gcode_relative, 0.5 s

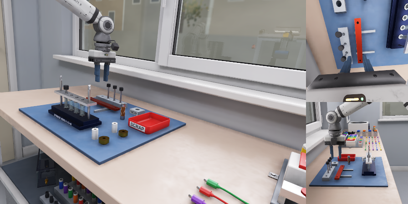R 640 -139 131, 0 0 -100, -100 2 0, 34. Base. Camera 68 -847 284, 78 57 -26, 61 -79 10

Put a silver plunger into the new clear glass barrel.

G91 G1 X40.7 Y8.7 Z-5.7
